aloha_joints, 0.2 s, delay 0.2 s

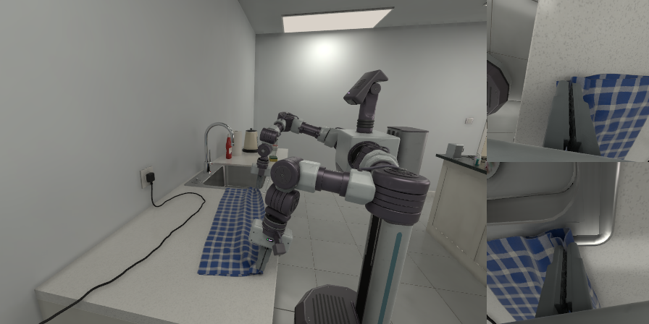R joints 108 20 -111 104 -69 5 74, 525 -89 930, 14 3 -99, -98 -15 -14, 2. L joints 111 83 -107 106 -82 -6 26, 429 516 928, 23 8 -97, 97 4 23, 2. Torso joints 692. Camera 367 1038 1387, 20 -94 -26, -98 -21 1
[1.940, 1.444, -1.868, 1.858, -1.439, -0.105, 0.453, 0.02, 1.890, 0.351, -1.936, 1.811, -1.202, 0.093, 1.299, 0.02, 0.692]

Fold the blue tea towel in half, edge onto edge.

[1.927, 1.439, -1.873, 1.852, -1.446, -0.088, 0.453, 0.05, 1.876, 0.344, -1.939, 1.805, -1.208, 0.109, 1.297, 0.00, 0.692]
